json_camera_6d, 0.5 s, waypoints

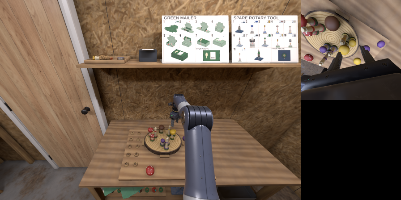R 198 188 817, 0 88 48, 69 -34 63, 59. Base. Camera 760, 0 -87 -49
{"arm": {"position": [0.198, 0.188, 0.817], "rotation": [-0.719, -0.338, 0.607, 0.695, -0.344, 0.632], "gripper": 0.059}, "base": [0.000, 0.000, 0.000]}

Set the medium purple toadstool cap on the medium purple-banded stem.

{"arm": {"position": [0.196, 0.188, 0.817], "rotation": [-0.719, -0.331, 0.611, 0.695, -0.353, 0.627], "gripper": 0.059}, "base": [0.002, -0.030, 0.001]}
